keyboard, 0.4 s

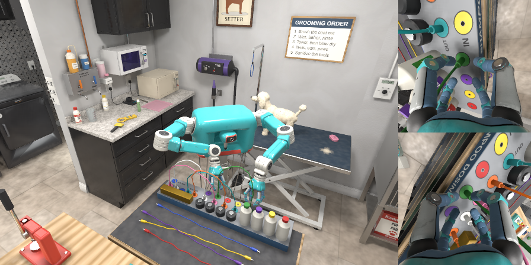R 95 922 1019, 9 90 -43, -55 -31 -77, 32, tips 0 -22 123, 23 0 123, 0 23 124, -22 0 123. L 275 921 910, -23 92 -31, -15 28 95, 44, tips 0 29 123, 29 0 123, 0 -29 123, -28 0 123. Base. Camera 1923, 0 48 88, 100 1 0

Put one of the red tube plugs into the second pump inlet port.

R> a19 r48 w66 k3 q2 j8 middle 0 -1 0 L> d29 r43 w59 k1 e2 j1 x1
